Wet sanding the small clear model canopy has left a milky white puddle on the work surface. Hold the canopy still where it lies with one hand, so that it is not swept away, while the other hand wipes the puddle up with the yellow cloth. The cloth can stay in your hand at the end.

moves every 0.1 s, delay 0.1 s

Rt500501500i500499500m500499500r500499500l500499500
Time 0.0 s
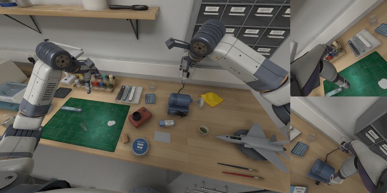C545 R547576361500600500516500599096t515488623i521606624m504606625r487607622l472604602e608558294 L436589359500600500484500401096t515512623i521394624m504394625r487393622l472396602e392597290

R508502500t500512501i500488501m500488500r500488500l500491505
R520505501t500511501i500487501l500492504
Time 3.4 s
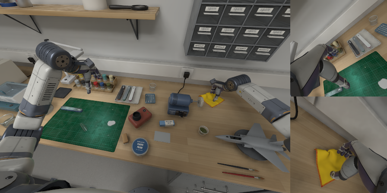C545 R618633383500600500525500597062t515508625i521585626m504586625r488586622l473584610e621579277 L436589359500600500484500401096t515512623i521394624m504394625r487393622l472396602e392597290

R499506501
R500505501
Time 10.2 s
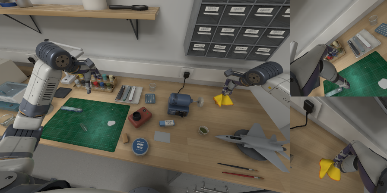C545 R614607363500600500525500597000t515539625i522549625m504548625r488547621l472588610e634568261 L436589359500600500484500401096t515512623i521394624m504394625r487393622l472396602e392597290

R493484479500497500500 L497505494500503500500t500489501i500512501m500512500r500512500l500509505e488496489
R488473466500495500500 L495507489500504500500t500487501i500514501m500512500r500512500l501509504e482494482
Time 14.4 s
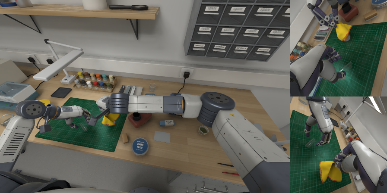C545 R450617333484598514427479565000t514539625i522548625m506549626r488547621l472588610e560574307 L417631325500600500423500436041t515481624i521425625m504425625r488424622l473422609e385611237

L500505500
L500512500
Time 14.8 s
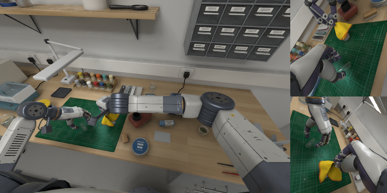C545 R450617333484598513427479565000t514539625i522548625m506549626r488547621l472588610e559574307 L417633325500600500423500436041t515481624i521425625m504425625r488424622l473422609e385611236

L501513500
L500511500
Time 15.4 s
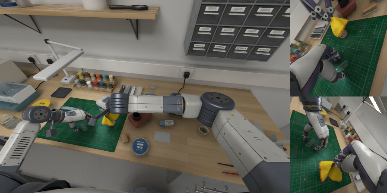C545 R450617333484598513427479565000t514539625i522548625m506549626r488547621l472588610e560574307 L417639325500600500423500436041t515481624i521425625m504425625r488424622l473422609e387613235

Lt500496500i500505500m500504500r500505500l500506500
hold
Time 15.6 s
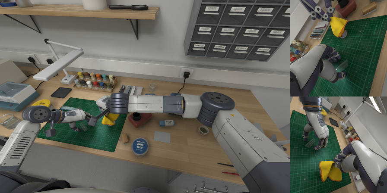C545 R450617333484598513427479565000t514539625i522548625m506549626r488547621l472588610e560574307 L417639325500600500423500436041t515481624i521425625m504425625r488424622l473422609e387613235

Li500505500m500504500r500505500l500505500
Lt500497500i500505500m500504500r500505500l500505500
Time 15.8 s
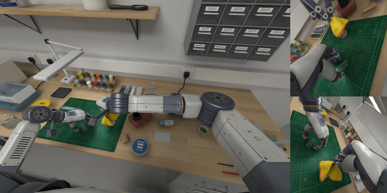C545 R450617333484598513427479565000t514539625i522548625m506549626r488547621l472588610e560574307 L417639325500600500423500436035t515478624i521429625m504428625r488428622l472427609e387613235

Lt500497500i500505500m500504500r500505500l500505500
Lt500497500i500505500m500504500r500505500l500505500
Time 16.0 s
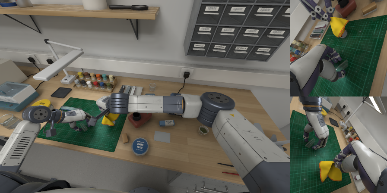C545 R450617333484598513427479565000t514539625i522548625m506549626r488547621l472588610e560574307 L417639325500600500423500436031t515477624i521432625m504430625r488431622l472430609e387613235

Lt500497500i500505500m500504500r500505500l500505500
Lt499497500i500505500m500504500r500505500l500505500
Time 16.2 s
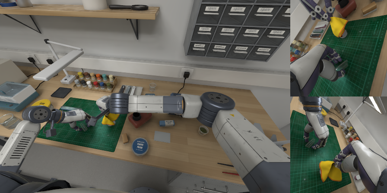C545 R450617333484598513427479565000t514539625i522548625m506549626r488547621l472588610e560574307 L417639325500600500423500436026t516475624i521435625m504433625r488434622l472433609e387613235

Lt499497500i500505500m500504500r500505500l500505500
Lt500496500i500505500m500504500r500505500l500505500
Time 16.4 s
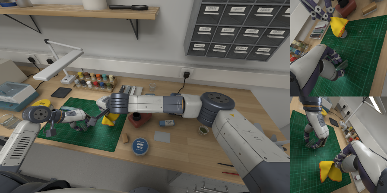C545 R450617333484598513427479565000t514539625i522548625m506549626r488547621l472588610e560574307 L417639325500600500423500436022t515474624i521438625m504435625r488437622l472436609e387613235

Lt500496500i500505500m500504500r500505500l500505500
Lt500498500i500502500m500504500r500505500l500505500
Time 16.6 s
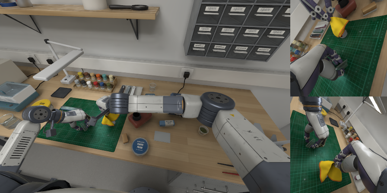C545 R450617333484598513427479565000t514539625i522548625m506549626r488547621l472588610e560574307 L417639325500600500423500436018t515472624i521440626m504438625r488440622l472439609e387613235

L500501500t500501500i500500499m500504500r500506500l500505500
Lm500504500r500506500l500505500
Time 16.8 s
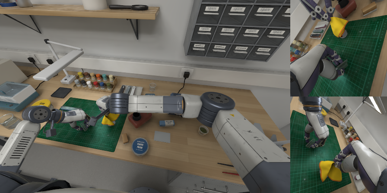C545 R450617333484598513427479565000t514539625i522548625m506549626r488547621l472588610e559574307 L417638325500600500424500436016t515472624i521441626m504440625r488444622l472442609e387613235

Lm500504500
Lm500504500
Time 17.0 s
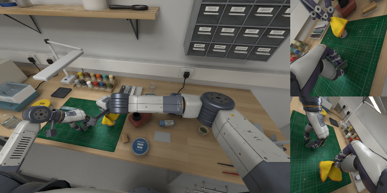C545 R450617333484598513427479565000t514539625i522548625m506549626r488547621l472588610e559574307 L417639325500600500423500436017t515473624i521440625m504443625r487447622l472445609e387613235

L500501500t500496500m500499500r500498500l501498500
Lt501491498i500502499m500500499
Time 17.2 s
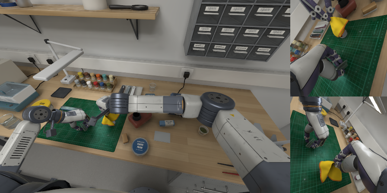C545 R450617333484598513427479565000t514539625i522548625m506549626r488547621l472588610e559574307 L417639325500600500423500436016t515473624i521441625m504444625r488448622l472446609e387613235

Lr500498500
L500501500i500503500m500502500r500501500l500501500
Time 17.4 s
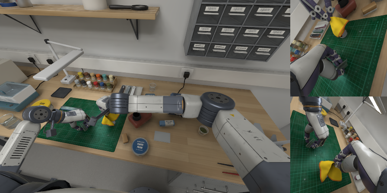C545 R450617333484598514427479565000t514539625i522548625m506549626r488547621l472588610e560574307 L417639325500600500423500436015t515471624i521441625m504443625r487446622l473444609e387613235

Lt500494499m500503499l500501500
L500501500
